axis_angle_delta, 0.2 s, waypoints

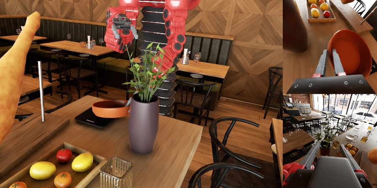R 728 168 416, 69 64 -32, 68 -73 0, 70. L 754 205 95, 67 -30 -68, -19 -95 23, 18. Camera 1534 626 533, -84 -39 -38, -44 90 6

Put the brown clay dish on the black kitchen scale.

right position: -0.1 0.1 0.0; rotation: 0.00 -0.08 1.00 0.1
left position: 2.2 -5.5 -0.7; rotation: -0.28 -0.03 -0.96 4.1; gripper: 0.1
